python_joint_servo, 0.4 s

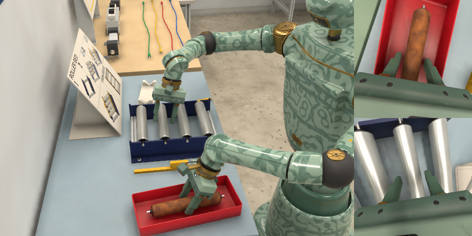R joints 85 43 -70 95 -136 96 -57, 598 -200 74, 30 18 -94, 94 -24 25, 52. L joints 95 32 -94 84 -136 77 30, 654 160 29, 44 -5 -90, -11 -99 0, 52. Torso joints 264. Camera 936 873 879, -28 -77 -58, -94 35 -2
right.servo_j([1.480, 0.751, -1.218, 1.659, -2.379, 1.681, -1.003])
right.gripper.move(0.052)
left.servo_j([1.665, 0.550, -1.640, 1.463, -2.371, 1.347, 0.530])
left.gripper.move(0.052)
torso.move(0.264)

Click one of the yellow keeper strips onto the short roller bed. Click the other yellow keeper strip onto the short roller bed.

right.servo_j([1.523, 0.800, -1.171, 1.745, -2.397, 1.762, -0.811])
right.gripper.move(0.025)
left.servo_j([1.746, 0.562, -1.624, 1.488, -2.328, 1.421, 0.484])
